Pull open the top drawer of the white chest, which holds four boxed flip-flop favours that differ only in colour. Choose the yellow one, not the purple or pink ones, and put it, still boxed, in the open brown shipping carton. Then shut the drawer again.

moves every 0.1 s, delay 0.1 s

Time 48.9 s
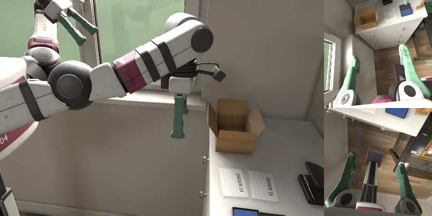C527 R513582389500600500484500401100e464545360 L448545454568573499493505400100e398531507

hold
L505504500
L512510500501500502500
L521517500502501503500
L528523500502501503500
L533528501502501503500
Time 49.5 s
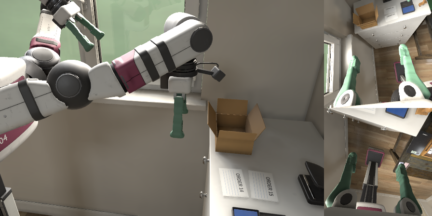C527 R513582389500600500484500401100e464545360 L454551454566575500492507401100e404531508

L535532502503501504500
L536535503502501503500
L534536504502502502500
L534537505501502502500
L533538506501501502500e520523504
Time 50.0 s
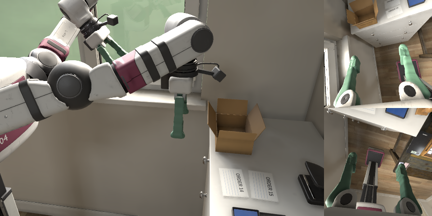C527 R514582389500600500484500401100e464545360 L474570456561579501489510401100e423538511

L532539507501502501500e511521503
L530539508
L529540509500502500500
L529541510499502499500
L527542511
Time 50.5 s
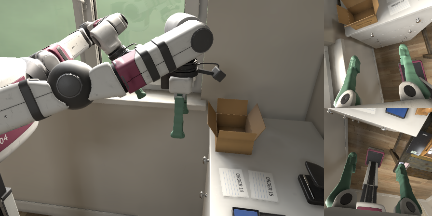C527 R514582389500600500484500401100e464545360 L491592461559581499485510402100e432554513

L526542511499501498500
L525542512499502498500
L524542512500502498500
L524543512500501497500
L524544512499501497460
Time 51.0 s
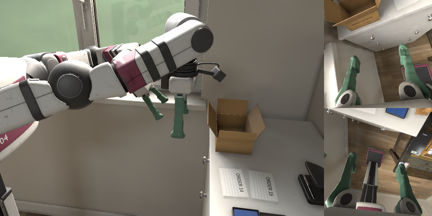C527 R514582389500600500484500401100e464545360 L505615467561579496482508402100e433578514

L523544512499501497460
L522545512500500496460
L522545511500500495500
L523544511500500495462
L524544510501500495500
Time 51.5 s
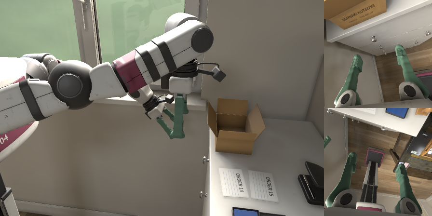C527 R514582389500600500484500401100e464545360 L518640473566575494482508402081e429602507

L525544508502499495500
L526541507502499495500
L525536505502499495500
L521529503502499496500
L516520501502499497500
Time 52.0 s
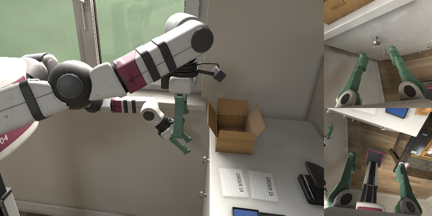C527 R514582389500600500484500401100e464545360 L531662477572569496484512402056e432618493

L510511500
L504504500501500499500
hold
hold
L502500500
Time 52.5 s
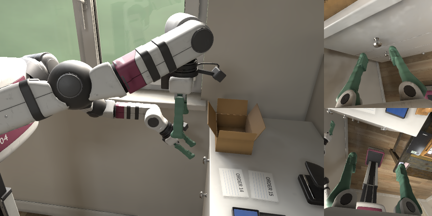C527 R514582389500600500484500401100e464545360 L535667477573568498484514402056e436621488

L508507500
L516514500
L522520499
L525523499
L521520499
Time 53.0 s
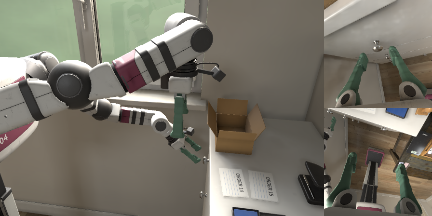C527 R514582389500600500484500401100e464545360 L542674477573568497484514402056e442621482

L516514499
L512510499500500499500
L509509501
L505506502501499500500
hold
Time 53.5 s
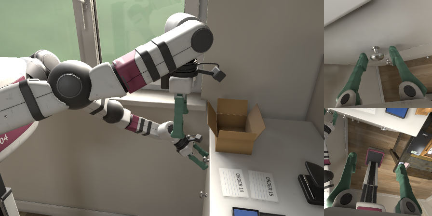C527 R514582389500600500484500401100e464545360 L550681477573568497484513402056e456618471

hold
L500500500500500499460
L500500500500500499460
L500500500500500500460
hold
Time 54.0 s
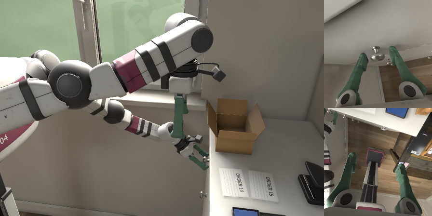C527 R513582389500600500484500401100e464545360 L550681477574567498484514402056e457617470

hold
L500499500500500500460
L500499500500500500460
L499500500500500500465
hold
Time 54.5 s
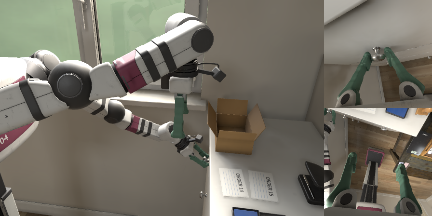C527 R514582389500600500484500401100e464545360 L550681477574567498484514402033e457617470

hold
L498500499
L489500500
L476500502500500501500
L462500505500500502500
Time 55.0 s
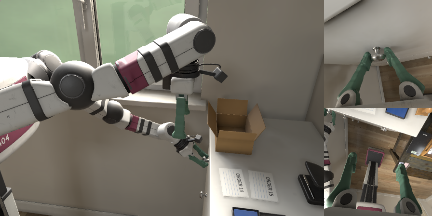C527 R515583389500600500484500401100e464545360 L549681477574567498485514402033e454618472

L452500506500500503500
L448501506500500504500
L453501506
L458501506499501503500
L461501505
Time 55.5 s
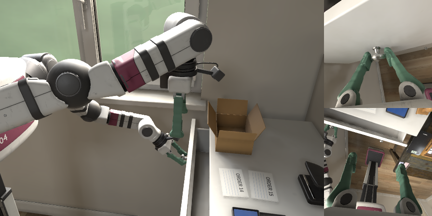C527 R513582390500600500485500401100e463545361 L525681481572569500485515402033e430625486

L460501505500500503500
L458501505500500503500
L456501506500501503500
L455501506500501503500
L455501506500501503500
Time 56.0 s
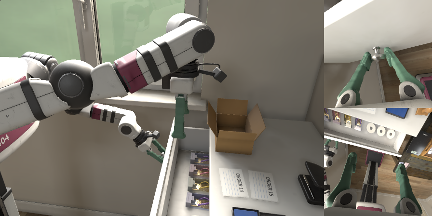C527 R514583389500600500484500401100e464545360 L503681485570572500485515402033e411622495

L457501506500501503500
L458501505500501503500
L457501506500501503500
L457501506500501503500
L458502505500500503500
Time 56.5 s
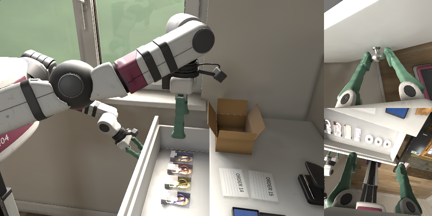C527 R514583389500600500484500401100e464545360 L481681488567574501485515402033e393613502

L466502504
L475502503500501503539
L487502501
hold
hold
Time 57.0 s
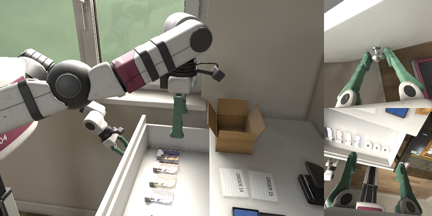C527 R513582389500600500485500401100e464545360 L467681490566575501485515402033e384606504

L500501499499500501500
hold
hold
hold
hold
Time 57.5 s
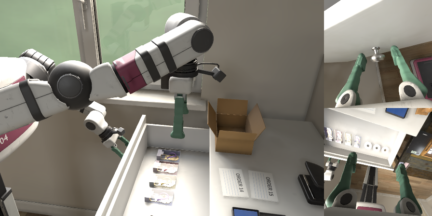C527 R513582389500600500484500401100e464545360 L467681490565576500485514402069e384606504

L500500500
hold
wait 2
L497493500501501503496
L493485500502501507500
L491477499502500511500
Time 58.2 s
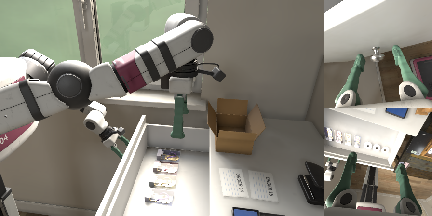C527 R513582389500600500484500401100e464545360 L467680490564577500484514402072e385604506

L491473498502500513500
L491472496503500515500
L492472494504499515500
L494473491505499515500
L496475490504499514500
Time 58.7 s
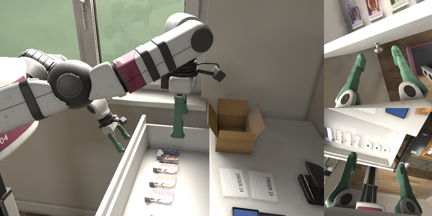C527 R514582389500600500484500401100e464545360 L462666488543590505481515403068e397586516

L498476489503499513500
L500476489503499512500
L503477487502499510500
L509478486500500509500
L519480483498499506500
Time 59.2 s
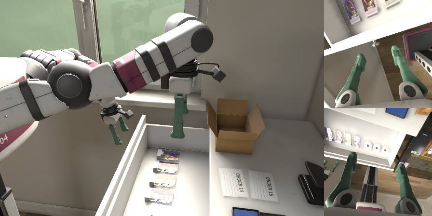C527 R514582389500600500484500401100e464545360 L461653482522597512479516404068e410582517

L529485480496499502500
L538495478495499497500
L544506478494498493500
L544517480494498491500
L541525481494499490500
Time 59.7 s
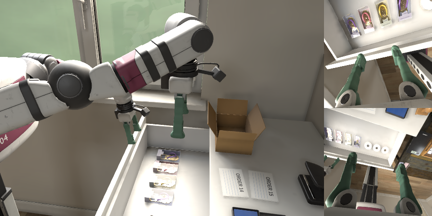C527 R514582389500600500484500401100e464545360 L478648472521598505481509402068e423600509

L538530483495499489500
L535532485495498489500
L534534485496498489500
L533535486497499489500
L530533487497499490500
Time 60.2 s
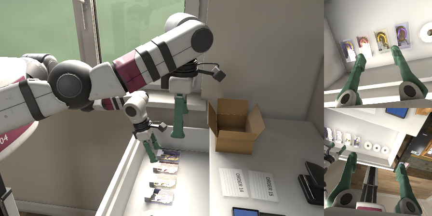C527 R513582389500600500484500401100e464545360 L499664463537593496485502401068e426620493

L526529489498499492500
L519522492499499494500
L513515495499499495500
L506508498
hold
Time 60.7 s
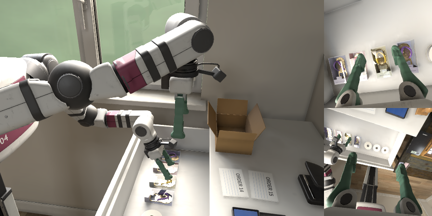C527 R514583389500600500484500401100e464545360 L512678457548587494487500401068e428628482

L499500500500500499500
L500500500
hold
L500501500
L501508500
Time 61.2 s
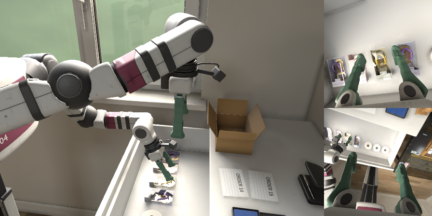C527 R513582389500600500484500401100e464545360 L512678457549587493487500401068e428628481

L502515499500501500500
L502516499
L502515499
L502514499
L501513499
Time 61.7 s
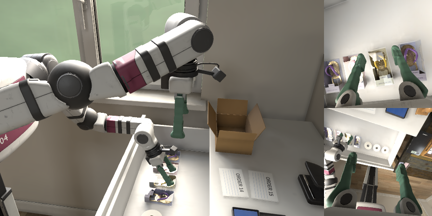C527 R514582389500600500484500401100e464545360 L513685457549587493486500401068e429630478

L500508500
hold
hold
L500499500500500500460
L500500500500500500460
L500500500500500500460
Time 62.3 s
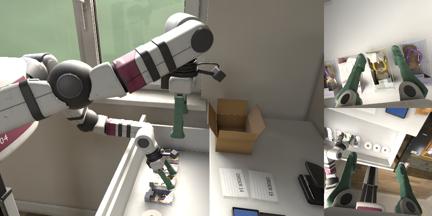C527 R514582389500600500484500401100e464545360 L513689457549587493486500401068e429630477

hold
L500500500500500500460
L500500500500500500460
L499500500500500500490
L500500500500500500490
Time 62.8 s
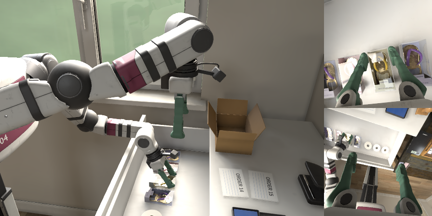C527 R513582389500600500484500401100e464545360 L513689457549587493486500401052e429630477

L500500500500500500490
hold
hold
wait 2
L500491500
L500481500500499499500
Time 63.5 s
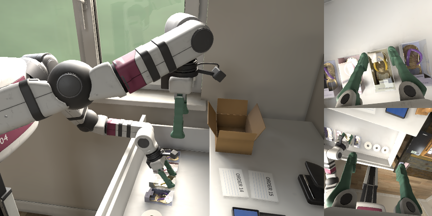C527 R514583389500600500484500401100e464545360 L513689457549587493486500401051e429630477

L501474501
L503469501
L506460502
L508453503500499500500
L511449503
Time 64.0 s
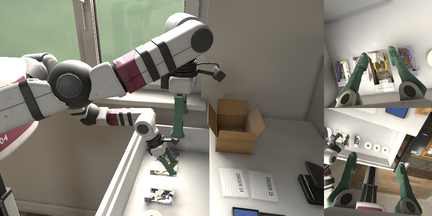C527 R513582389500600500484500401100e464545360 L515671458551586493487500401051e431627482

L512448503
L513449504500500501500
L514449505
L514449505500500501500
L515449504
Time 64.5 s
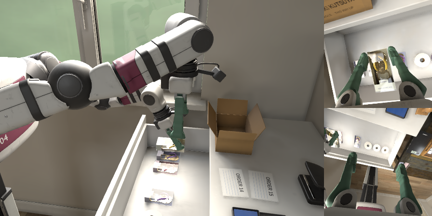C527 R514582389500600500484500401100e464545360 L522642460550586494487500401051e443614491

L517450504
L519451504
L522452504500499500500
L527455503500498500500
L533460502500498499500
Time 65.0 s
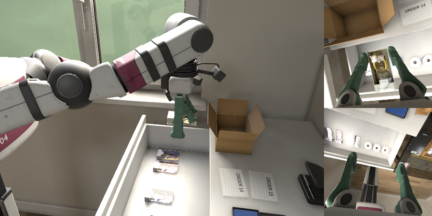C527 R514582389500600500484500401100e464545360 L533615462549587494488499401051e458597491

L538466501500498498500
L541471500500497496500
L541476499500496495500
L540479499501497494500
L538481499501497493500
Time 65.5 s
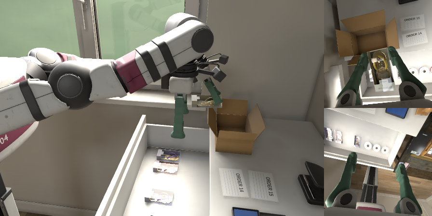C527 R514583389500600500484500401100e464545360 L554599463553585495493499400051e473582480

L536483499500497492500
L535484500500497490500
L534485499501497489500
L531486499501497490500
L525489499501497491500
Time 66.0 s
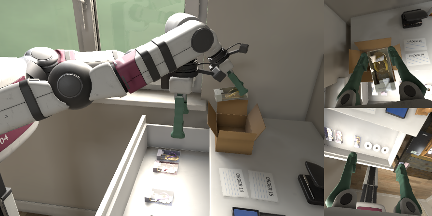C527 R514583389500600500484500401100e464545360 L573590462565576498498500400051e480568469

L519491500501497492500
L511495500500499495500
hold
hold
hold
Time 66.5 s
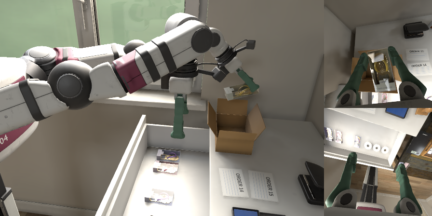C527 R514582389500600500484500401100e464545360 L580587462571570500500500400051e481560463

hold
R499503499e500504500 L500503499e500507501
R499509499e500510500 L499509499e500513501
R500516500e500516500 L500516500e500518501
R500521500e502523499 L501521501e500522501
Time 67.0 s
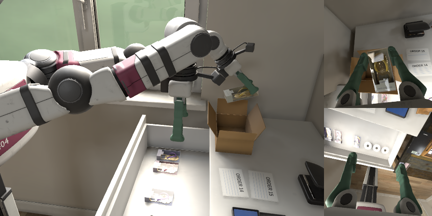C527 R513585389500600500484500401100e464547360 L580590462571570500500500400051e481563464

R500526500e503531498 L500526500500500500500e500527501
R500527500e503531498 L500527500e500528501
R500523500e501525499 L500523500e500523500
R499519499e500519500 L499518499e500519500
R499519499e500520500 L499518499e500520500
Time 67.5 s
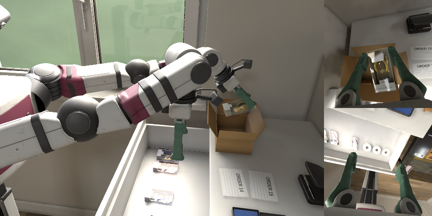C527 R514599389500600500484500401100e465562360 L580603462571570500500500400051e481576464

R499518500e500519500 L499518500e500519500
R499517500e500517501 L500517500e500517500
R500519500e500518500 L500518500e500519500
R500520500e500521500 L500520500e500521500
R500519500e500520500 L500519500e500520500
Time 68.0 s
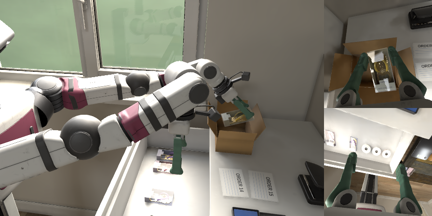C527 R514609389500600500484500401100e464572360 L580614462571570500500500400051e481586464

R499517500e500517500 L499517500e500518500
R499517499e499516500 L499516500e500518500
R499514499e497510502 L499513500e500515499
R500509500e497504502 L500508500
Re499501501
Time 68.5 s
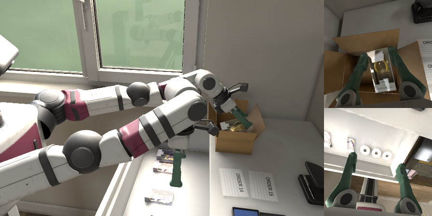C527 R514618389500600500484500401100e464581360 L580623462571570500500500400051e481596464

hold
R499500500
hold
hold
L499510499500498501500
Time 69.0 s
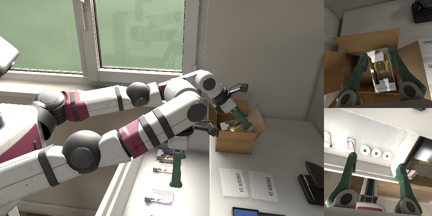C527 R514619389500600500484500401100e464581360 L580623462571570500500500400051e481597464

L498518498500496503500
L499523498
L499523499500499502500
L499521500500499502500
L499517500
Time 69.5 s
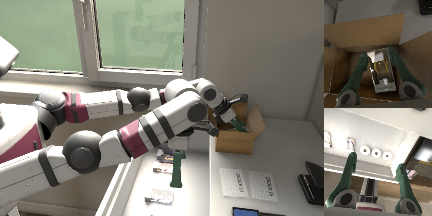C527 R514619389500600500484500401100e464581360 L579633462568573503504500400051e482601463

L499513500500500501500
L499510500
L500508499500500501500
L500509499500500501510
L500506500500500500509
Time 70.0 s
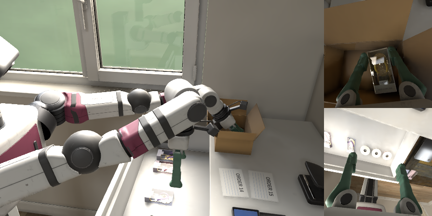C527 R513619389500600500484500401100e464581360 L579640462567574503504500400051e482602462

hold
hold
hold
hold
hold
hold
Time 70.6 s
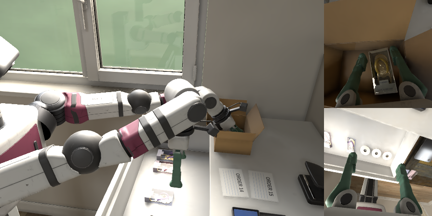C527 R513619389500600500484500401100e464581360 L579641462567574503505500400060e482603461

hold
R500496500 L500497500
R500489500e500489500 L500490499e500491500
R499482500e502486499 L499482499e500483500
R499478500e500479500 L499476499e500478500
R499474500e496466503 L499473500e500476500
